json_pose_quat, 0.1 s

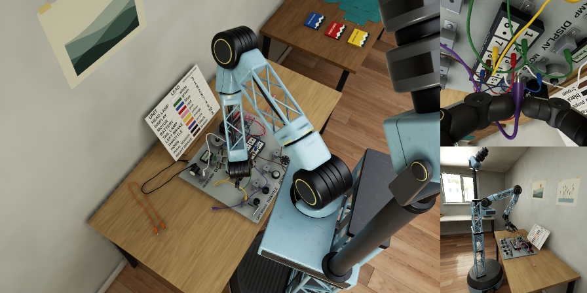R 391 -216 197, 17 -55 -82, 97 24 3, 5, tips 0 -10 158, 30 95 177, 0 18 160, -30 95 177. Base. Camera 167 583 1657, 19 -49 -85, -93 -38 0
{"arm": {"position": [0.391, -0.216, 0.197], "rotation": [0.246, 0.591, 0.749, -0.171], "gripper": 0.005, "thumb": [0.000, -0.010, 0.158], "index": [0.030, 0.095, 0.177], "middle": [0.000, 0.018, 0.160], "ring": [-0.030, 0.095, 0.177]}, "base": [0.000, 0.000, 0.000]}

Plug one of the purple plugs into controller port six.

{"arm": {"position": [0.389, -0.215, 0.192], "rotation": [0.260, 0.573, 0.759, -0.169], "gripper": 0.000, "thumb": [0.000, 0.005, 0.147], "middle": [0.000, -0.006, 0.146], "ring": [-0.030, 0.095, 0.176]}}
